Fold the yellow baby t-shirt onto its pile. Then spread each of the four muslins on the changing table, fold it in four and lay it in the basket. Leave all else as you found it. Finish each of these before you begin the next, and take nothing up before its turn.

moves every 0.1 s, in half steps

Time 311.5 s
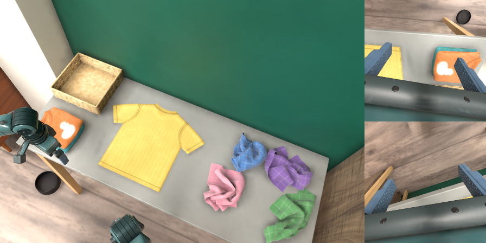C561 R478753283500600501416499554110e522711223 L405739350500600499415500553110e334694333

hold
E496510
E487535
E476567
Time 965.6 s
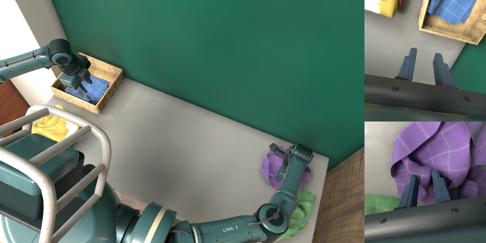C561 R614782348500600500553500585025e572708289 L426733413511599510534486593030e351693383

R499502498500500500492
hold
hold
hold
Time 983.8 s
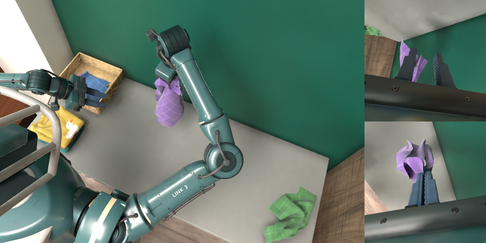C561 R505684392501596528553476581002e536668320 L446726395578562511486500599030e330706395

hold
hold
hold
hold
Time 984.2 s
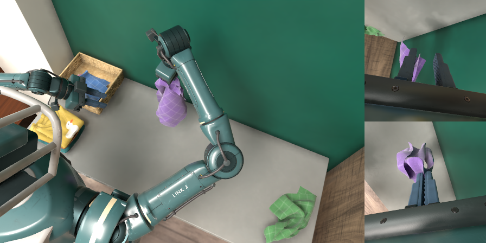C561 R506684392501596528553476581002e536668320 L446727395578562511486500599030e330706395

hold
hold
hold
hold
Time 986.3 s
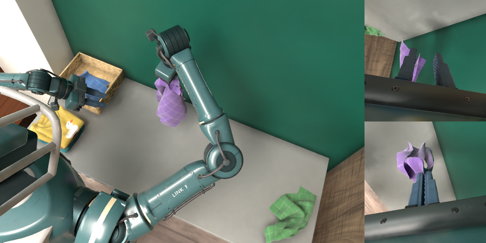C561 R505684392501596528553476581002e536668320 L446727395578562511486500599030e330706395

L541496504502500488497
L580494510502500475500
L594494512504500472500
L589494510504500472497
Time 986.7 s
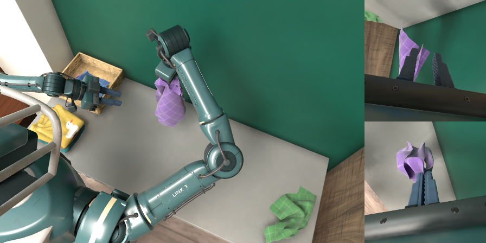C561 R506684392501596528553476581002e536668320 L462726397587549512486500599024e340712398

L582494509502500475500
L576496509502500480500
L569498510502500484500
L563500510503498488500
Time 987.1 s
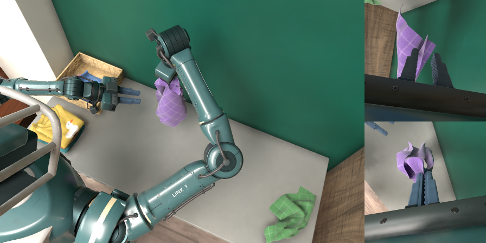C561 R505684392501596528553476581002e536668320 L478725399592536512487500599024e353720399

L556500509502498490500
L552502506
L548506506501500497500
L544510505501500497500
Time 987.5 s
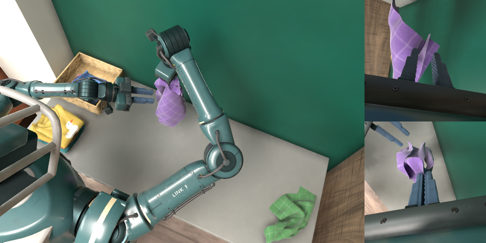C561 R505684392501596528553476581002e536668320 L489726400594533513486500599024e364724399

L539514505
L535516505499500498500
L530520505499500498500
L525520502
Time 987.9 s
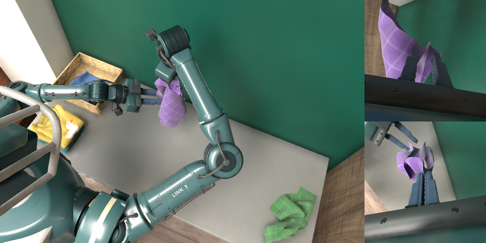C561 R505684392501596528553476581002e536668320 L496730402594531513487500599024e371726398

L513512501
hold
hold
hold
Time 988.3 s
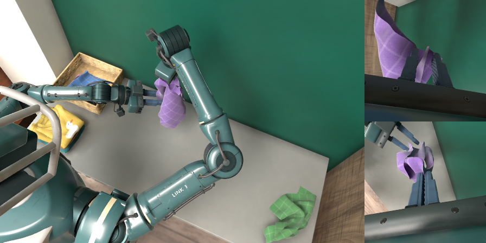C561 R505684392501596528553476581002e536668320 L497731401594531513486500599024e372727397

L501500502
hold
L500500500
hold
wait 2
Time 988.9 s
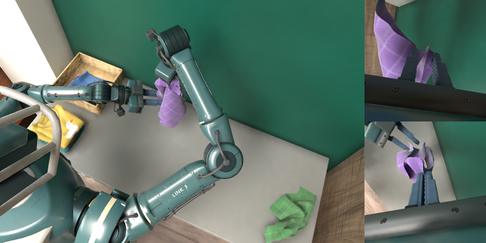C561 R505684392501596528553476581002e536668320 L497731402594531513486500599024e372727397

hold
hold
hold
L500500500500500500484
hold
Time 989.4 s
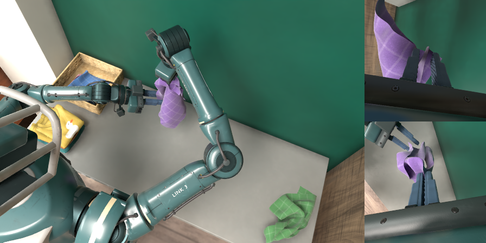C561 R505684392501596528553476581002e536668320 L497731402594531513486500599016e372727397

L499500498500500500479
L499502498
hold
hold
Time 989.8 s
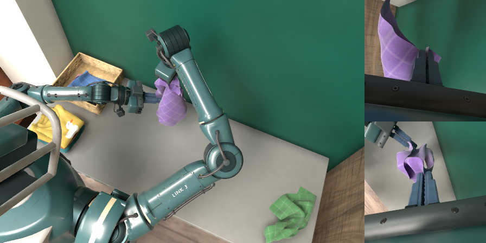C561 R505684392501596528553476581002e536668320 L497731401594531513486500599002e372727397

hold
hold
hold
hold
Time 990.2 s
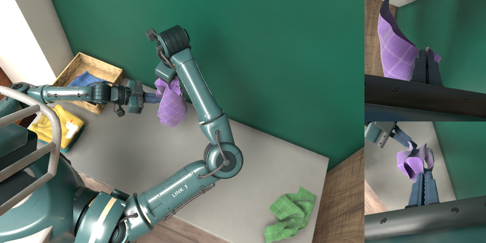C561 R505684392501596528553476581002e536668320 L497731401594531513486500599002e372727397

hold
hold
hold
hold
hold
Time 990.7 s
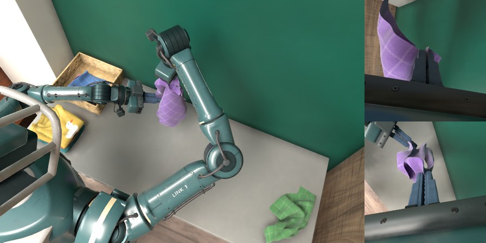C561 R505684392501596528553476581002e536668320 L497731401594531513486500599002e372727397

hold
hold
R515506494503500501500 L476478506505502513500e485456521
R531512485503500503500 L453458511511504526500e472418536
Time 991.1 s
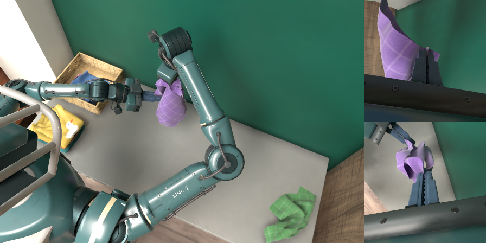C561 R508685391500596529553476581002e537669319 L494728403592536513487497599002e371724399

R533514482504502505500 L445450513511504532500e469404535
R528514484504502505500 L447454509511504530500e478410525
R522518486505500507500 L450454510511506530500e479418517
R519518488507500506500 L452452509511508532500
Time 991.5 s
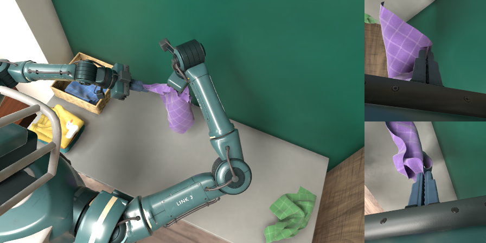C561 R513688388496595532555475580002e542673312 L482718405582555514493487599002e365705405

R513520490508502508500 L455452511511506530500
R507522491506502508500 L458454509509506531500
R500522494507502510500 L460454508509508531500
R494526496509502511500 L461450506509508531500
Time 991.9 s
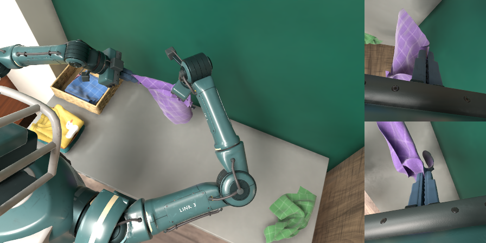C561 R514693386491592538558474577002e545678306 L473707407568572514502479598002e364690405

R488528497511502515500 L463450505509508531500
R482532499511504517500 L463448505509510531500
R478534500512504519500 L464448507507510532500
R477534501512502519500 L464450507507510532500
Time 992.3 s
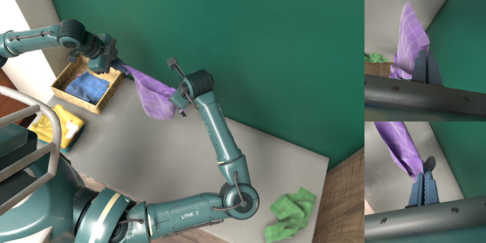C561 R510700386480587546563475574002e547684299 L465696408551585514514476596002e367678404

R474536500513502521500 L466452506507510532500
R474536500513504521500 L467454505506508530500
R476536499512504519500 L471458504505508526500
R475536498512504519500 L475460502505508522500
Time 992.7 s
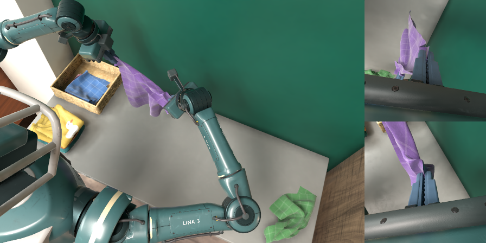C561 R504708387469578555568478570002e549690292 L459686409533593514526476594002e373668401

R478534499510504519500 L477466503506506519500
R483532496509502516510 L480472504504504516500
R486530497508502514507 L484476504505504511500
R486526497507502512514 L487482501504504509500e504478490
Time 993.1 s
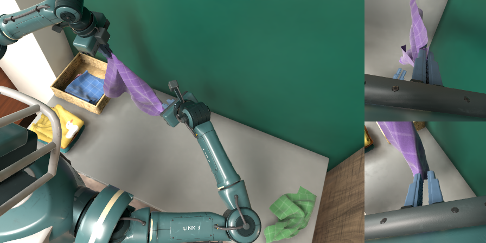C561 R500714386461569561572482567009e549694286 L455680409523596516532476592002e375662399

R485524495509502511500 L489486500504502509500e502476488
R487522495509502511516 L492488501503502507500e500478489
R485522495509502511500 L494492502504502505500
R484522494507502512500 L496494502502502504500
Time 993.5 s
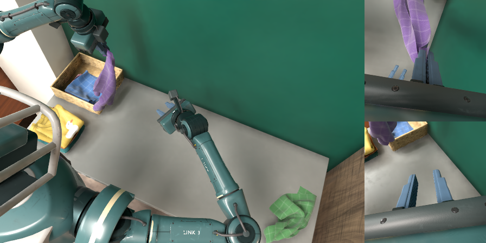C561 R497719385457562566574483565029e549696281 L453678409519596518535476591002e376658397

R481524491509504516500
R477526488512504519500
R473526483513502521500
R470526480514502522500
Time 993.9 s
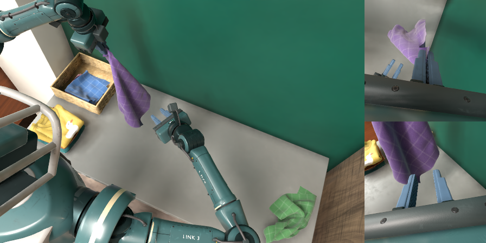C561 R492725382450549572578489562029e549698274 L453678409518597518535476591002e376657396

R466528475515504524500
R463528474515504526500
R466524475514502522500
R473518481510500519500
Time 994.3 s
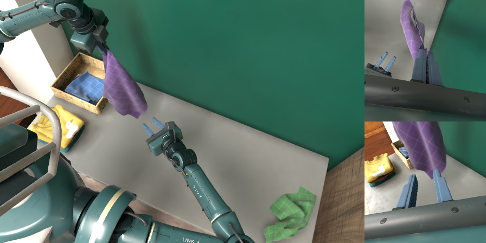C561 R485730377445532577580496559029e548700268 L453678409518597518535476591002e376657396

R475516482510500518500
R481514486508502514500
R491508493
hold
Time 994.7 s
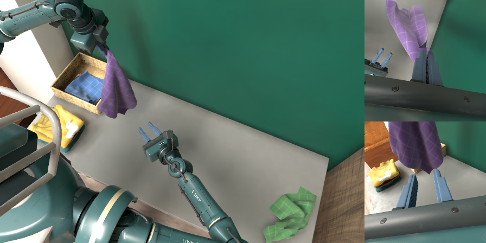C561 R482733375443524579581500558029e547703266 L453678409518597518535476591002e376657396

R500498500
hold
hold
hold
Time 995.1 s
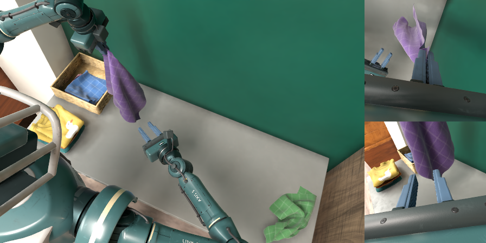C561 R482733375443524579581500559029e547703266 L453678409518597518535476591002e376657396

hold
hold
hold
hold
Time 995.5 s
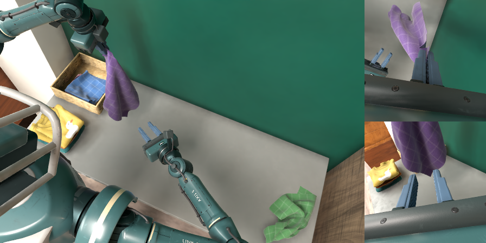C561 R482733375443524579581500559029e547703266 L453678409518597518535476591002e376657396

hold
hold
hold
hold
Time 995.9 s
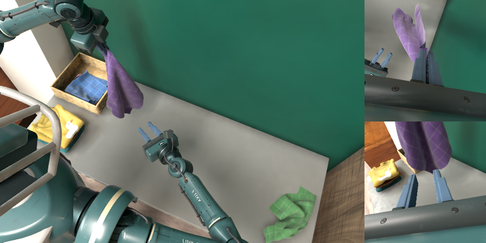C561 R482733375443524579581500559029e547703266 L453678409518597518535476591002e376657396

hold
hold
hold
hold
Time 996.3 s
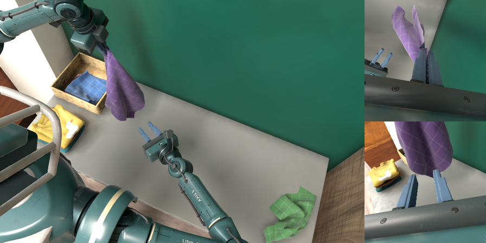C561 R482732375443524579581500559029e547703266 L453678409518597518535476591002e376657396

hold
hold
hold
hold
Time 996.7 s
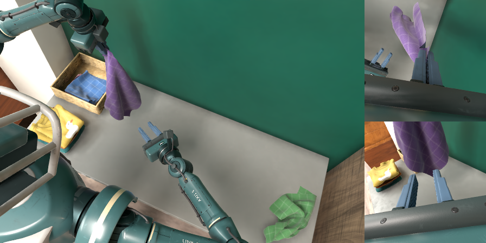C561 R482732375443524579581500559029e547703266 L453678409518597518535476591002e376657396

hold
hold
hold
hold
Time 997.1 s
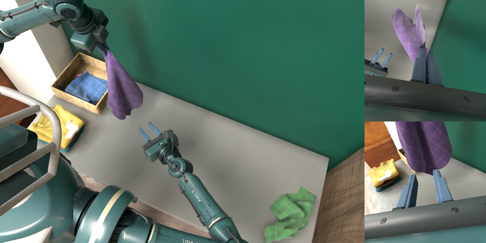C561 R482733375443524579581500559029e547703266 L453678409518597518535476591002e376657396

hold
hold
hold
hold
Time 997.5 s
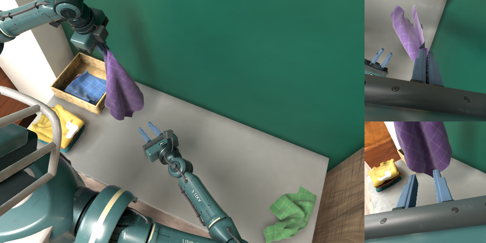C561 R482733375443524579581500559029e547703266 L453678409518597518535476591002e376657396

hold
hold
hold
hold
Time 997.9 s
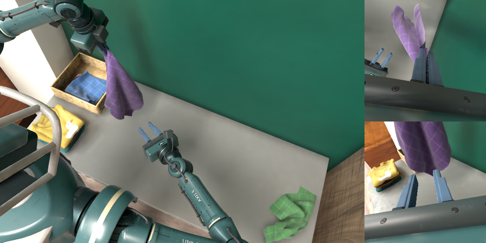C561 R482733375443524579581500559029e547703266 L453678409518597518535476591002e376657396

hold
hold
hold
hold
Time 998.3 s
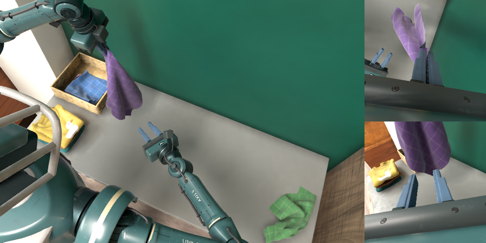C561 R482733375443524579581500559029e547703266 L453678409518597518535476591002e376657396

hold
hold
hold
hold
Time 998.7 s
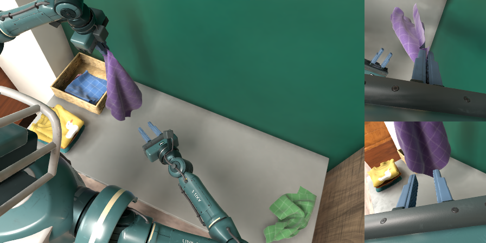C561 R482733375443524579581500559029e547703266 L453678409518597518535476591002e376657396

hold
L500500500498486496500
L498500501495474493500
L498498501493468494500
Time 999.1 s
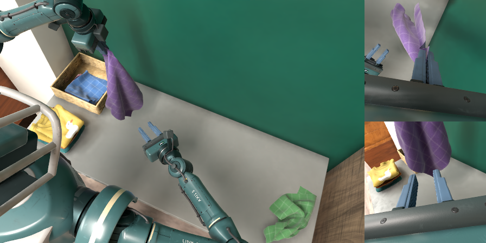C561 R482733375443524579581500559029e547703266 L453678409519596518523478595002e376657397

L499498503493466494500
L501500502493466494500
L501500502493468494500
L498500501493468494500
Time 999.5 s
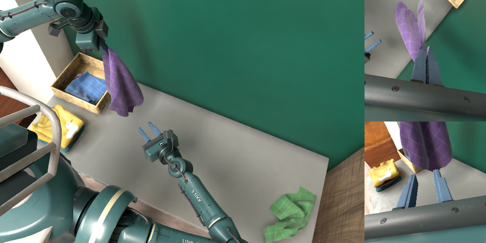C561 R482733375443524579581500559029e547703266 L453677410518597518497482598002e376657396

L498500501495468493500
L499500503495468493500e495492498
L499498503492466492500
L499498503492466492500
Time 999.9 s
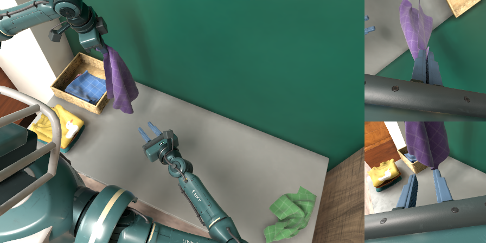C561 R482733375443524579581500559029e547703266 L452677410519596518472487595002e375656396

L501500502493468494500
L500500500493468494500
L500500500493468494500
L499500503495468493500
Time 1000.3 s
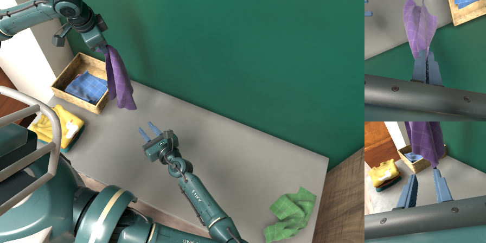C561 R482733375443524579581500559029e547703266 L452677411519597518449493586002e375656396

L499500503495466493500
L498498501493468494500
L500498500493468494500e496492495
L501500502492468492500
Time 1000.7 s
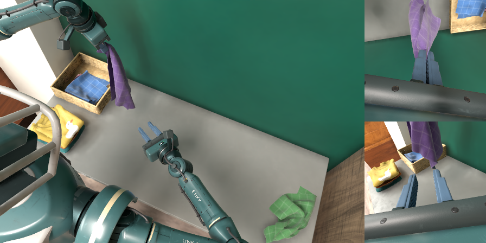C561 R482733375443524579581500559029e547703266 L452677411519597519430500571002e374655396

L499500503492468492500
L499500503493468494500
L498500501495468493500
L500498500495466493500
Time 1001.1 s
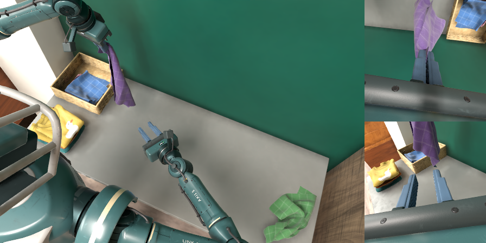C561 R482733375443524579581500559029e547703266 L452677411519596519415507551002e374655395

L499498503493466494500
L501500502493468494500
L500500500493468494500
L498500501493468494500
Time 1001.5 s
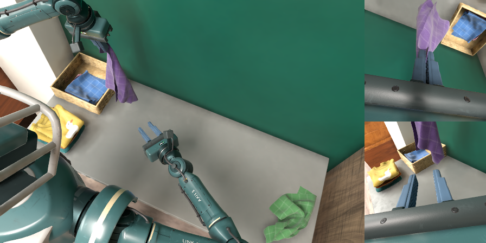C561 R482733375443524579581500559029e547703266 L452677411519597518405513528002e374654395

L499500503493468494500e496492495
L499500503495468493500
L500498500495468493500
L498500501493468494500
